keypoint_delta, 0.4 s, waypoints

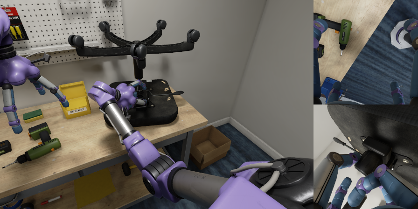R -93 510 778, 51 55 67, -79 0 61, 46, tips 0 -29 184, -26 0 113, 3 36 176, -65 0 179. L -437 347 481, 0 100 0, 98 0 21, 195, tips 0 110 179, 110 0 179, 0 -110 179, -110 0 179. Camera 667, 0 57 82, 100 0 0

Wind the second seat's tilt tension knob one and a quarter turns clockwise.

R498500500509500493498500504t500494498i500500500m500508499r500500500 L500500500500500500500500500
